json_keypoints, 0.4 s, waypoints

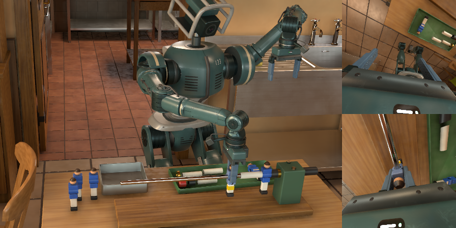R 617 -138 132, 1 0 -100, -97 23 -1, 24. L 345 234 372, 0 0 -100, 0 -100 0, 110. Base. Camera 1870 -972 984, -83 39 -39, 41 91 5
{"right": {"points": [616.0, -138.0, 252.4, 638.7, -142.8, 132.6, 595.5, -132.7, 132.3]}, "left": {"points": [345.0, 234.3, 491.6, 345.2, 169.2, 371.6, 345.0, 299.2, 371.6]}, "base": [0.0, 0.0, 0.000]}

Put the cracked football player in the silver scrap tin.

{"right": {"points": [580.4, -298.5, 252.5, 591.2, -300.6, 132.6, 571.3, -295.9, 132.5]}, "left": {"points": [344.9, 234.0, 491.7, 345.1, 169.0, 371.7, 344.9, 299.0, 371.7]}, "base": [0.0, -0.1, 0.000]}
